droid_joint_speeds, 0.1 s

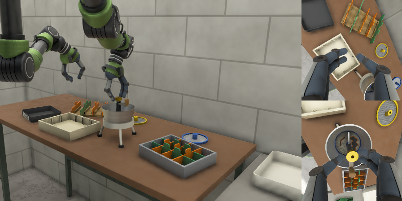R joints -47 48 36 18 -109 38, 480 243 204, 15 2 -99, 97 21 15, 37, tips 0 -27 145, 12 27 146, -12 26 146. L joints 54 -10 121 43 -78 103, 390 505 254, 28 26 -92, 92 -35 18, 22, tips 0 20 145, 12 -19 146, -12 -19 146. Torso joints 834. Base. Camera -127 -809 497, 58 77 -25, 80 -59 3

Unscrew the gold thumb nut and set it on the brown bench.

[0.07, -0.25, 0.45, 0.54, 0.76, 1.90, 0.71, 0.000, 0.000, 0.000, 0.000, 0.000, 0.000, 0.000, 0.000, 0.000, 0.00, 0.00, -0.01, 0.00, 0.00, 0.00, 0.83, 0.000, 0.000, 0.000, 0.000, 0.000, 0.000, 0.000, 0.000, 0.000, 0.000, 0.000, 0.000, 0.00]
